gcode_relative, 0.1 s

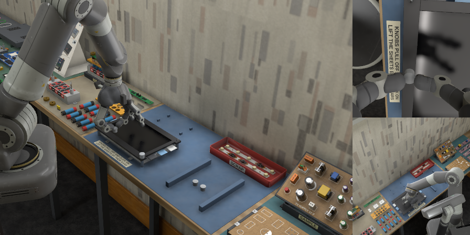R 371 251 81, 1 -1 -100, 88 47 0, 11, tips 0 -20 158, 30 94 177, 0 14 160, -30 95 176. Base. Camera 222 -1080 899, 23 83 -50, 97 -25 3

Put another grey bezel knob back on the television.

G91 G1 X-11.6 Y20.5 Z-0.2 A0.0 B0.0 C0.0 S0.0
